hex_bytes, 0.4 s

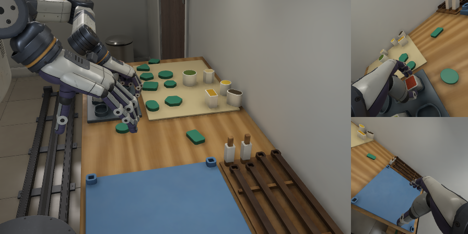R -136 309 499, 0 100 0, 98 0 21, 96, tips 15 -12 123, 21 106 124, 4 106 125, -13 107 122, -28 104 102. L -166 525 1011, 3 100 -4, -97 2 -23, 47, tips 14 -15 124, 23 -77 125, 6 -77 125, -10 -42 60, -22 -40 54. Base. Camera 582, 0 51 86, 100 1 0

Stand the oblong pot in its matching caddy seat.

8008008008008008000008008008008008008008008008008008008008008008008167546F98008008008628008008008007F08008008008008017FC8107FA7FF80E800800800
